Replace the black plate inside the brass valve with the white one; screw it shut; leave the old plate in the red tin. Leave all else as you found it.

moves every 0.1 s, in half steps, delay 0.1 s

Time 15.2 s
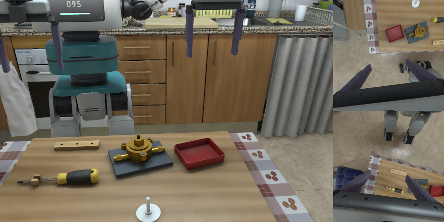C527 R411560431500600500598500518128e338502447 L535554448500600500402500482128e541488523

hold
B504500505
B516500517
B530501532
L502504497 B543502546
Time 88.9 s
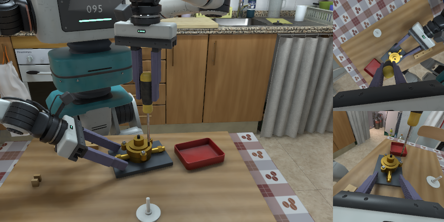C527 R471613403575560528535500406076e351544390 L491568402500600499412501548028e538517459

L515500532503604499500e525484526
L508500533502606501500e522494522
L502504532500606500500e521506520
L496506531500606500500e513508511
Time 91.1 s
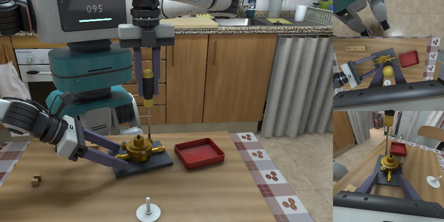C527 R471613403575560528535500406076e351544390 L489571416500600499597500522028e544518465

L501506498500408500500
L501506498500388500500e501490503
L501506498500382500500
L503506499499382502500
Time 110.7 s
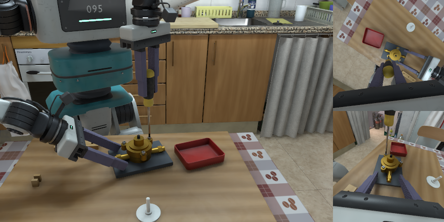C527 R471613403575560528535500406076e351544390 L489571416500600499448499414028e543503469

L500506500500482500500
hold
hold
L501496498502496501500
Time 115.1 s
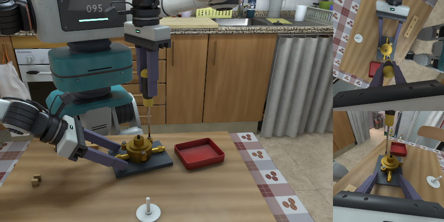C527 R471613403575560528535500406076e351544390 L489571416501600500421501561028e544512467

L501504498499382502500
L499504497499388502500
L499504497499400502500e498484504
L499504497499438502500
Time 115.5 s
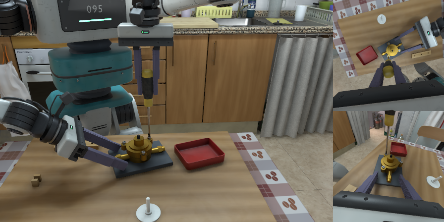C527 R471613403575560528535500406076e351544390 L489571416500600500402500482028e544509467

L501504498499478502500
hold
hold
L499500497500452500500
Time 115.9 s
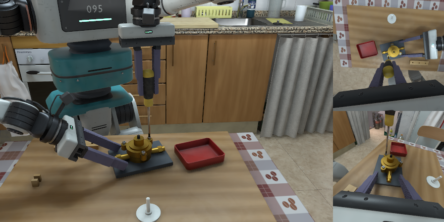C527 R471613403575560528535500406076e351544390 L490571416500600500404500473028e544508468

L499496497500404500500
L500488500500388500500e498476508
L500482500499396502500e496470509
L501472498499436502500
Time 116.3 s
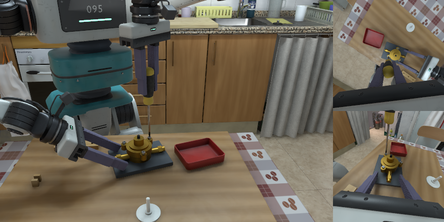C527 R471613403575560528535500406076e351544390 L489568416500600499450499414028e543504469

R493516501 L505464503500476500500
R493500501 L521466521
R496478500 L538474541502498501500
R504448502497498505500 L553486560
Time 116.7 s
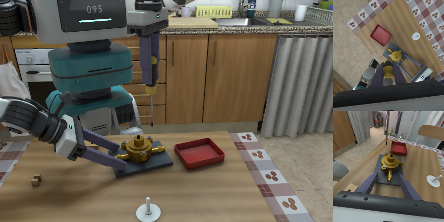C527 R470611403574561528535500406076e350543390 L494561421500600499460499408028e547501475

R505432503493496510470e509444487 L561496571500498500500
R512444508487490521500 L565502575
R521464511481486533500 L567502576503498499500
R524480510477484542500 L565502575503498499500e537512592
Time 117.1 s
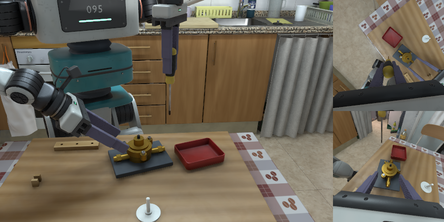C527 R472599404565571527540498408073e354533387 L506561435500600499461499408028e555503488

R523484507473484545500 L565502575
R523482507472484547500 L564502574501498498500
R525482508474482547500 L561502571500496500500
R524482510475482546500 L554500563
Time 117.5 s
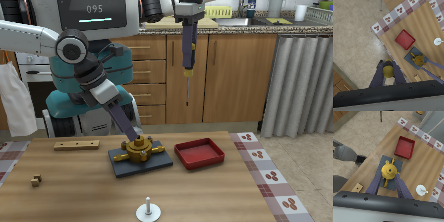C527 R478595406533593516552496415046e380518382 L520561452500600499462499407028e563508510

R521484508475484541500 L544500551503498499500
R515492505479488532500 L531500536503498499500
R511502505487490522500 L520500523
R505512503494494513500e540490518 L508500511
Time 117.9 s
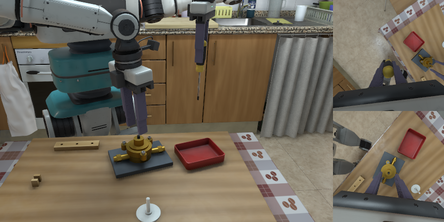C527 R482593408502600501563500422046e410508388 L529562462500600500464499407028e564514527

R502518501497498505500e519500507 L504500502
R500514500
R500508500 L500500500500498500500
hold
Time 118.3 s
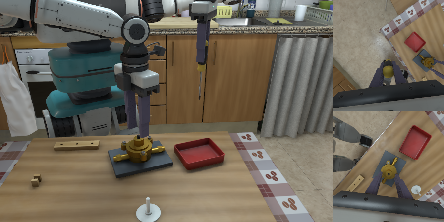C527 R483596408500600500564500423046e413508389 L530562463500600500464500407028e564514527

hold
hold
R500510500
R500522500
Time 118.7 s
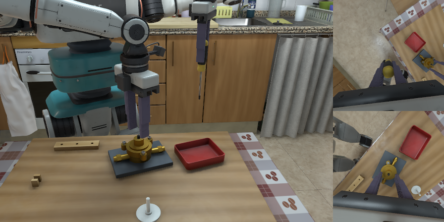C527 R483596408500600500564500423046e413508389 L530562463500600500465500406028e564514527

R500530500
R502530501
R503524499
R500518500
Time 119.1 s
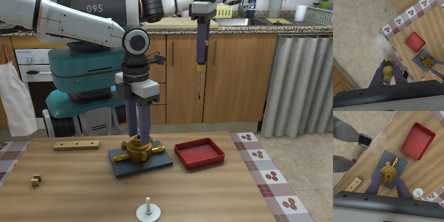C527 R483602408500600500564500423046e414511389 L530562463500600500465500406028e564514527

hold
R500502500
hold
R500500500498500499476
hold
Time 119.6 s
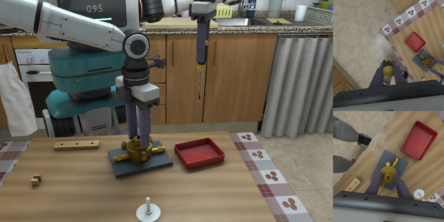C527 R483604408500600500564500423046e414513389 L530562463500600500465500406028e564514527

R500500500500500500500
hold
hold
L500500500
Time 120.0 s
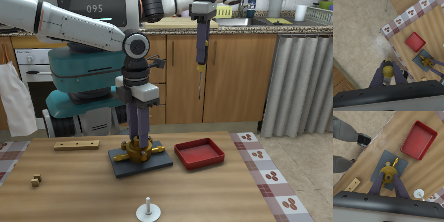C527 R483604408500600500564500423026e414513389 L530562463500600500465500406028e564514527

hold
R500500500500500500496
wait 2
R500494500
R500490500
R500488500
R500488500
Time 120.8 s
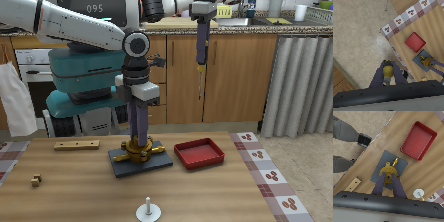C527 R483602408500600500564500423026e414512389 L530562463500600500465500406028e564514527

hold
R500494500
hold
hold
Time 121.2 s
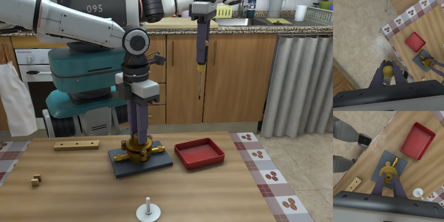C527 R483601408500600500564500423026e414512389 L530562463500600500465500406028e564514527

hold
R500482500
R500466500
R500458500
R497456501
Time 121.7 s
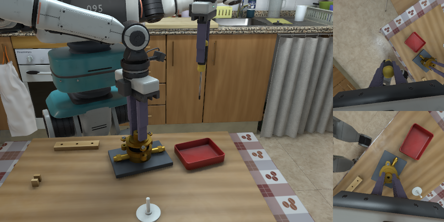C527 R483598408500600500564500423026e413510389 L530562463500600500465500406028e564514527

R483460507500504500500
R466470514500506500500
R441488524500510500500
R420504531500516500500e443480489
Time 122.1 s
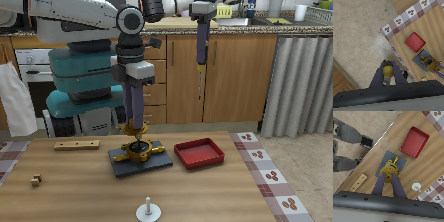C527 R477590410500600500561499421026e406504388 L530562463500600500465500406028e564514527

R409512535502518501500e437482491
R408512537502518501500
R408512537501518503500
R411512536501516503500
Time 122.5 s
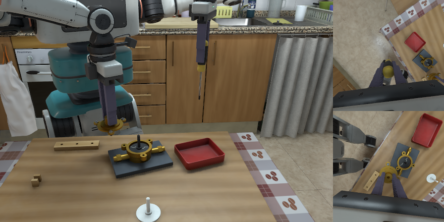C527 R457592418501600500549499413026e391501386 L530562463500600500465500406028e564514527

R420522531502516501500
R433534527500514500500
R460548518e495520493
R483558507501502503500e515526492
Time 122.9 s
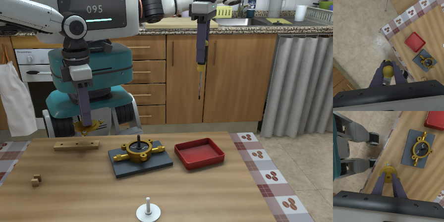C527 R441599424501600500540499408026e384504385 L530562463500600500465500406028e564514527

R495552502e519524494
R500538500
R500526500
R500518500
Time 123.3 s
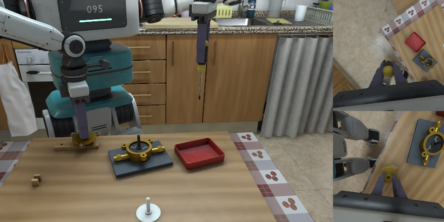C527 R440609425500600500539500408026e387508383 L530562463500600500465500406028e564514527

R500508500
hold
hold
R500500500500500500516
hold
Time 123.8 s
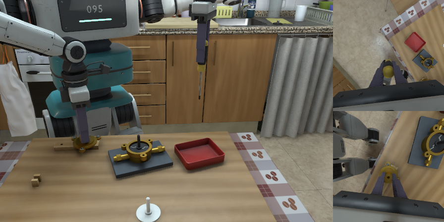C527 R440612425500600500539500408026e388510383 L530562463500600500465500406028e564514527

hold
hold
R500490500
R500474500
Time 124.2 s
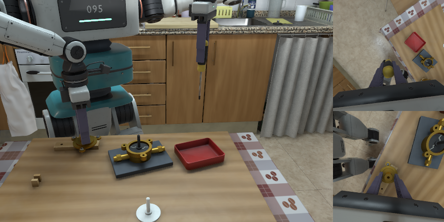C527 R440611425500600500539500408042e387509383 L530562463500600500465500406028e564514527

R500452500
R500430500
R513428496501498498486
R538446487503494495500
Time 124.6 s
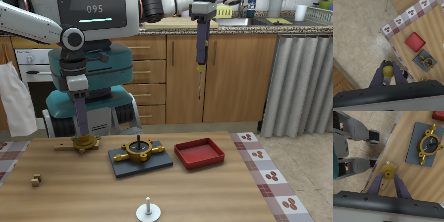C527 R440599425500600500540500408042e383502385 L530562463500600500465500406028e564514527

R562468475506488492500e505492503
R580486469508484488500
R591496465507484486500
R592498463507482486500
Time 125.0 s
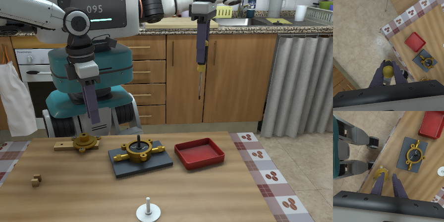C527 R455593419507600505548501412028e387504385 L530562463500600500465500406028e564514527

R591498465507482486500
R589498466508484484500
R580500470507486486500
R563502476505488489500
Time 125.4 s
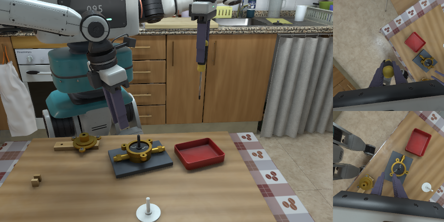C527 R475592411516598513559501419028e394511384 L530562463500600500465500406028e564514527

R544508484504492493500
R522512491
R506514496499498497500
hold
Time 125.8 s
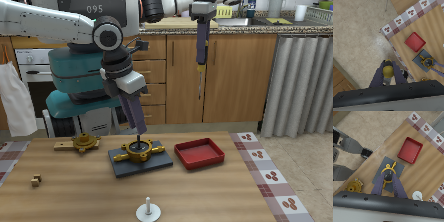C527 R483594408519597517563501423028e398514383 L530562463500600500465500406028e564514527

R500502500
hold
hold
hold
R500510500
